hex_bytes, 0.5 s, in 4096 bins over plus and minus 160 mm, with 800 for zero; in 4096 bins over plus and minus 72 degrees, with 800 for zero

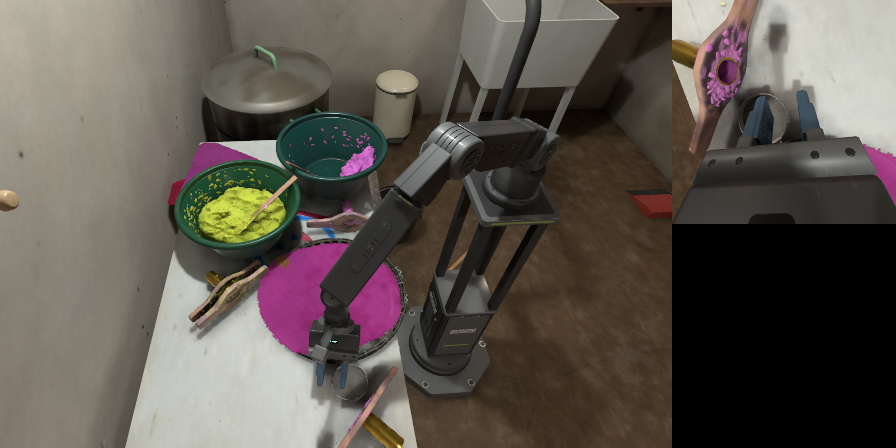R -2 797 305, -7 77 -64, -99 0 11, 32. Camera 1599, 1 75 66, 100 -1 0

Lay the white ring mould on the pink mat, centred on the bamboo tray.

78780989D800800800FFF
